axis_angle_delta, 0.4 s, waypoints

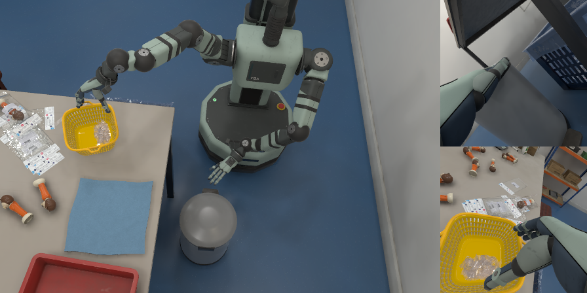R 489 -593 902, 38 2 -93, -18 -98 -10, 81, tips 13 -10 103, 18 89 104, 3 90 105, -11 90 102. L 409 -147 310, 32 -37 -87, -74 48 -47, 24, tips 47 -87 63, 23 -121 82, 3 -126 89, -15 -122 82. Camera 1164 -236 1921, -49 5 -87, -6 99 9

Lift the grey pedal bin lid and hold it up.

right position: 0.0 0.0 0.0; rotation: 0.50 -0.39 -0.78 0.1
left position: 2.7 -0.7 -3.4; rotation: 0.28 -0.89 -0.36 5.4; gripper: 2.4; thumb: 0.0 0.0 0.0; index: 0.0 0.1 0.1; middle: 0.0 -0.3 -0.4; ring: 0.0 0.0 0.0
